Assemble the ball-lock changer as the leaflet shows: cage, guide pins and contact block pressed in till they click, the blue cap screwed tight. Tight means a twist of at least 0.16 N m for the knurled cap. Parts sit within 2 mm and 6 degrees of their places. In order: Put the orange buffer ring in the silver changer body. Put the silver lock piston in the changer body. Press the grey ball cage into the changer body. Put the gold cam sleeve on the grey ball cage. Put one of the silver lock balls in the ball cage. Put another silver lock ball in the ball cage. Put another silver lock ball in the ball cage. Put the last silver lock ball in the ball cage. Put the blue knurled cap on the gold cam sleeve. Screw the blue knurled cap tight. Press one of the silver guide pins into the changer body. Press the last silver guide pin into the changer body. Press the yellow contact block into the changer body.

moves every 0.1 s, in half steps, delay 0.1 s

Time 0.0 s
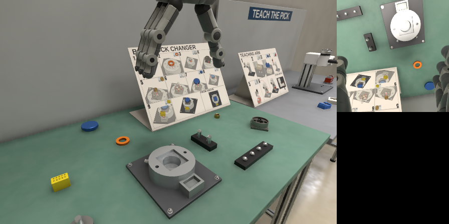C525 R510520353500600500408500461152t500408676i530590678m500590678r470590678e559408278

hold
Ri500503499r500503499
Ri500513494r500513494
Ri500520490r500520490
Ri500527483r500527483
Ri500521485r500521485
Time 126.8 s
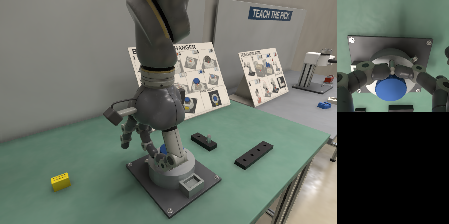C525 R496569333497600504439495579006t500483657i530596676m500513659r470595676e522414286

hold
hold
R500508500
R500516500
R500520500
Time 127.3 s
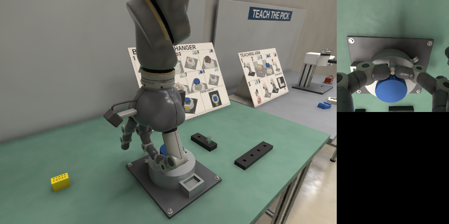C525 R496570333496600504439495579006t500483657i530596676m500513659r470595676e521415287

R500520500
R500520500
R500518500
R500518500
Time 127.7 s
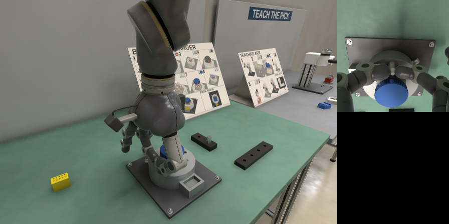C525 R496572333496600504439495579007t500483656i530596676m500513658r470595676e520416288

R500516500
R500510500
R500502500
R500498500
R500494500
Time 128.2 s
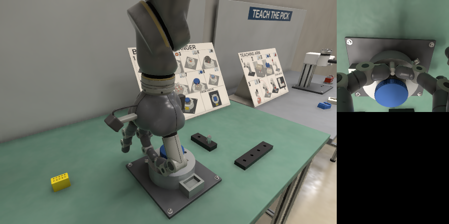C525 R496572333496600504439495579006t500483656i530596676m500513659r470595676e520416288

R500494500
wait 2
Rt500508496m500487493
Rt500500499m500499500
Rt500499500m500501500
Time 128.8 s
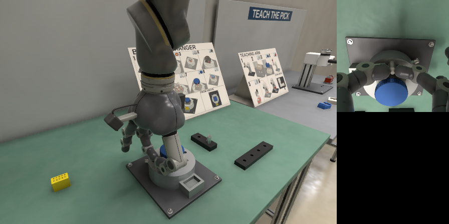C525 R496571333497600504439495579006t500483657i530596676m500513660r470595676e521416288

Rt500497499m500502499
Rt500497499m500503499
Rt500496500i500508496m500505500r500509496
Ri500517490r500517491
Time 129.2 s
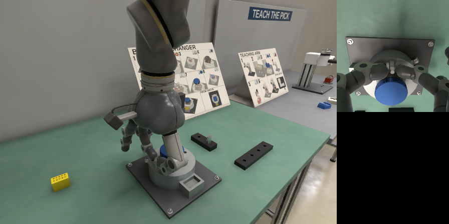C525 R496571333496600504439495579013t500480657i530596676m500516660r470595676e521415288

Rt500498501i500521487r500517490
Ri500518487r500516489
Ri500513490r500514489
Rr500511492
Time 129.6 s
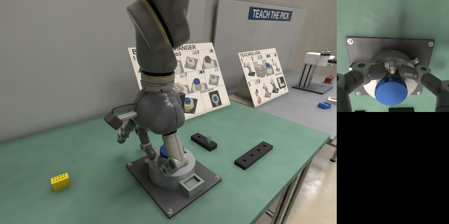C525 R496571333497600504439495579019t500477658i530618662m500520660r470615664e521415288

Ri500504496
Ri500502498r500503498
Rr500501499
R500490500
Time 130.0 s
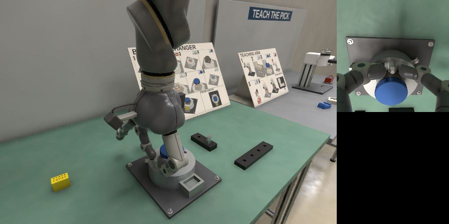C525 R496571333497600504439495579020t500477658i530624657m500520660r470625657e521415288

R500470500
R513458512r500503497
R536458532e526482489
R556470552e527488508
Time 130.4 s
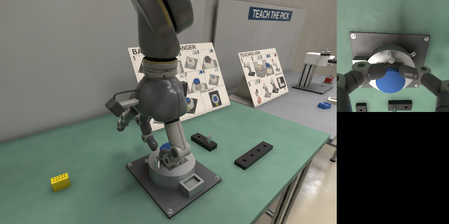C525 R498564334496600504439495579020t500477658i530624657m500520660r470622659e524412285

R566484564e530498529
R575496569
R576500571
R575502569
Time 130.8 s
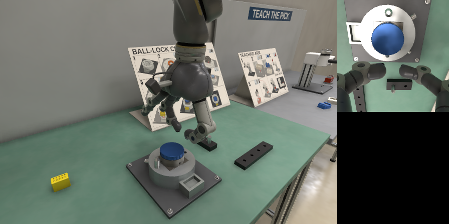C525 R513561349496600504439495579020t500477658i530624657m500520660r470622659e531411290

R575504572
R570518565
R559536555
R539546537
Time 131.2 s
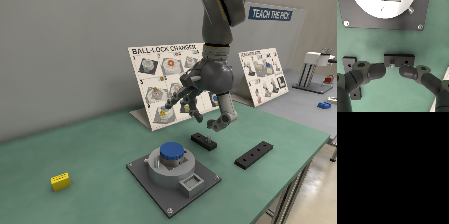C525 R529564364496600503439495579020t500477658i530624657m500520660r470622659e537415301

R519544517
R506530505
R501512501
R500502500
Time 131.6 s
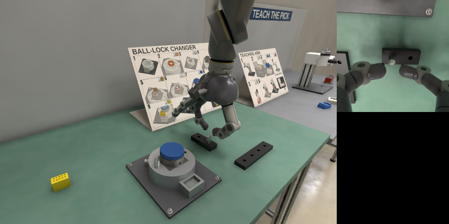C525 R533572368497600503439495579020t500477658i530624657m500520660r470622659e538421310

hold
hold
R500514500
R499526499
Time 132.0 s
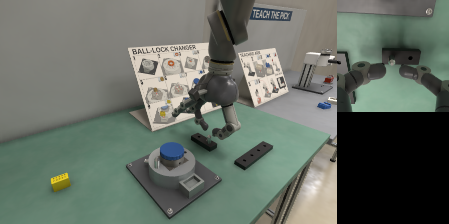C525 R533572368497600504439495579020t500477658i530624657m500520660r470622659e538421310

R499528499
R499522499
R500514500
hold
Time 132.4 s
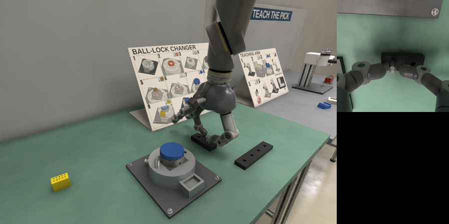C525 R532578368497600504439495579020t500477658i530624657m500520660r470622659e537424314

R500502500
hold
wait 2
Rt500505500m500495500r500502498
hold
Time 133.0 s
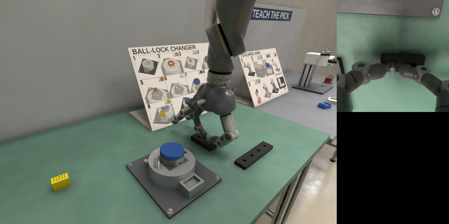C525 R532579368497600504439495579019t500477658i530624657m500520660r470622659e537425314

Rt500505500m500495500
Rt500504500m500495500r500503497
Rt500499500m500499500
Rt500504497i500497503m500490494r500501499
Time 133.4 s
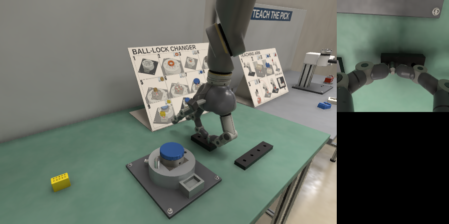C525 R532579368497600504439495579010t500482658i530624657m500515661r470621660e537425314

Rt500510493i500493506m500481488r500498501
Rt500515490i500493506m500476483r500495504
Ri500492506m500478485r500493505
Rt500516491i500492506m500476485r500495504
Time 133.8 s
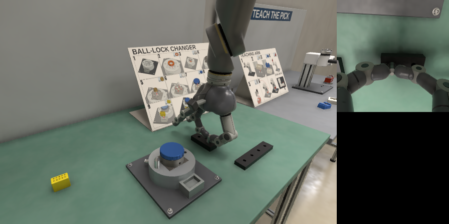C525 R532579368497600504439495579006t500483656i530618662m500513659r470614666e537425314

R500490500t500515492i500492506r500497502
R500470500i500492505
R492450491i500492505r500500499
R479434476i500492505r500501499
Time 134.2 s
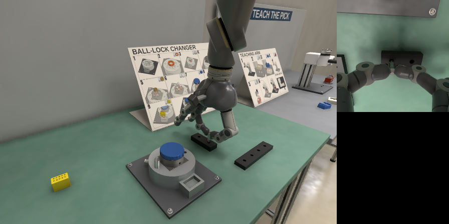C525 R532574367497600504439495579006t500483657i530608669m500513659r470606671e538423312

R459440459i500492505
R442462438
R433484430
R435498432
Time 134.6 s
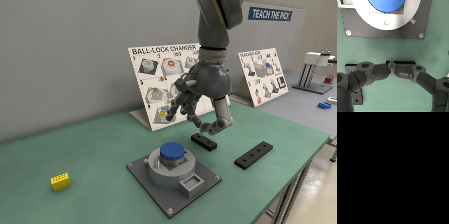C525 R522564356496600504439494579006t500483657i530600675m500513659r470603673e536414299

R447510445
R467520465
R486518482
R497508495
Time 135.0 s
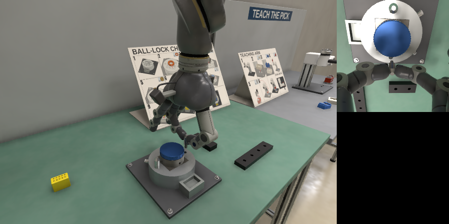C525 R513566346497600504439495579006t500483657i530599675m500513659r470603673e530413293

hold
hold
R499504501
R497510500
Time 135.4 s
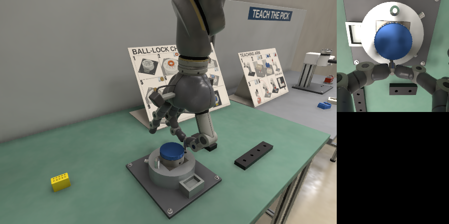C525 R512567346497600504439495579006t500483657i530599675m500513659r470603673e530413293

R499510499
R500506500
R500506500
R500508500
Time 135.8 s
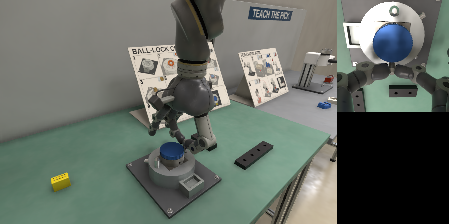C525 R512569346497600504439495579006t500483657i530599675m500513659r470603673e529415295

hold
hold
hold
R500510500
R500516500
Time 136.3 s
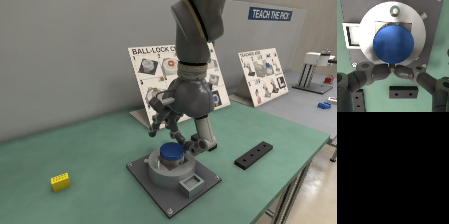C525 R512569346497600504439495579006t500483657i530599675m500513659r470603673e529415295

R499518501
R499520501
R499522501
R499520501
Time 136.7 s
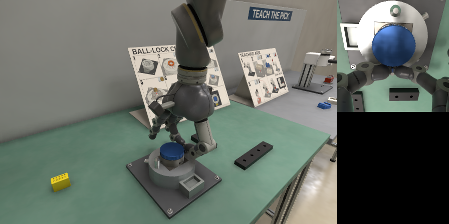C525 R512572346497600504439495579006t500483656i530599675m500513659r470603673e528416297

hold
hold
R500512500
R500504500
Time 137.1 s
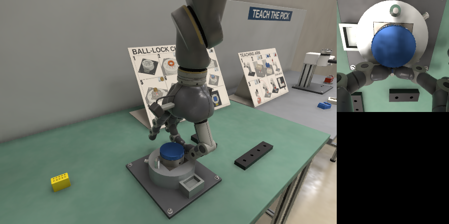C525 R512572346496600504439495579007t500483656i530599675m500513658r470603673e528417298

R500500500
R500496500
R500496500
hold
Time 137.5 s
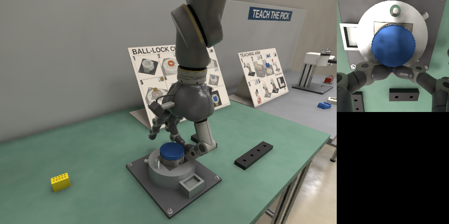C525 R512571346497600504439495579006t500483657i530599675m500512659r470603673e529416297

hold
Rt500508496m500487493r500503499
Rt500500499m500499500r500501500
Rt500498500m500501500
Rt500497500m500502500
Rt500497499m500503499
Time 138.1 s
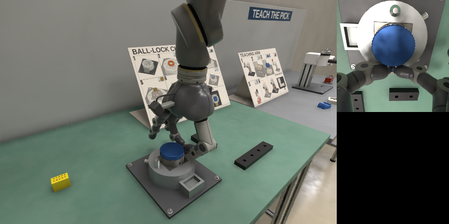C525 R512571346497600504439495579009t500481657i530599675m500514660r470604673e529416297

Rt500492501i500507496m500509499r500506496
Rt500487502i500514491m500515500r500508495
Rt500490502i500519487m500512501r500515489
Rr500511492
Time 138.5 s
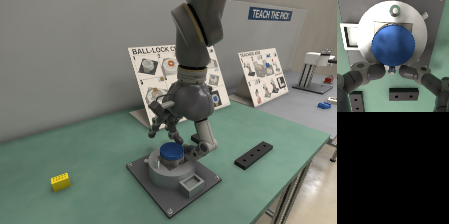C525 R512571346497600504439495579025t500474658i530605671m500522659r470605672e529416297

Rt500498499i500512491r500514489
Rt500500499i500507494r500512490
Ri500505496r500509492
hold
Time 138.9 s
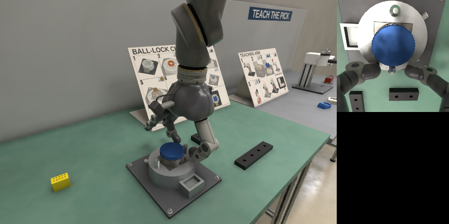C525 R512571346497600504439495579037t500469657i530623658m500529660r470619662e529416297

Ri500504497r500505496
Ri500502498r500505496
hold
R500488500r500504496
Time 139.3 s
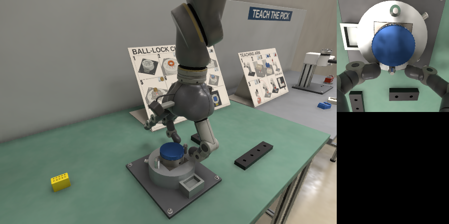C525 R512571346497600504439495579037t500469657i530624657m500529660r470621660e529416297

R500470500r500502498e500484473
R483458495501510499500e487482457
R448458489501526496500
R421470483500542494500
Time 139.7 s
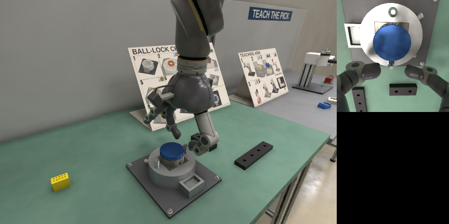C525 R511566345497600504441495581037t500469657i530625657m500529660r470624657e528413291

R405486477500552494500
R402496478500558494500
R402500478500562494500
R404500479500564494500
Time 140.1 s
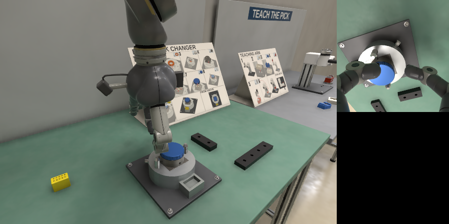C525 R492561341502600504476496597037t500469657i530625657m500529660r470624657e514416280

R405500480498564493500
R408500480497564495500
R408502480497566497500
R408504480497566497500
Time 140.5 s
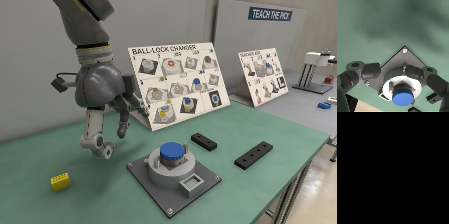C525 R471561336509600500526498597037t500469657i530625657m500529660r470624657e498426271

R404506479496564496500
R405516480494558498500
R418536484496552499500
R443548489497542500500
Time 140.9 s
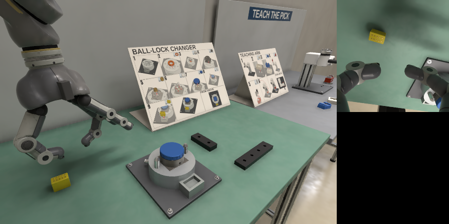C525 R449563331510599492569499573037t500469657i530625657m500529660r470624657e487439267

R470548495499526501500
R493536499500512503500
R501516501500504503500
hold
